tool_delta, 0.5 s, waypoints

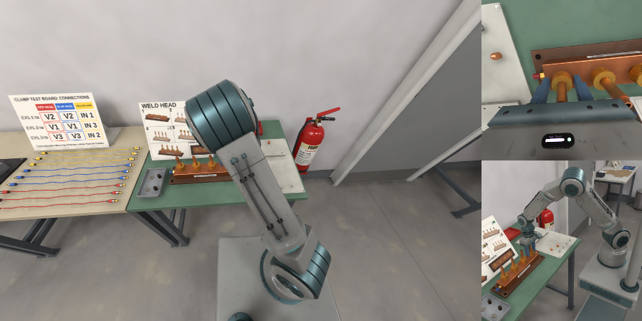R -64 606 497, 0 100 0, -100 0 -6, 47. Base. Head -2 50. Camera 677, 0 76 65, 100 0 0

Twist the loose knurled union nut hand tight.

R500500499500500372500 B500500500 E501500
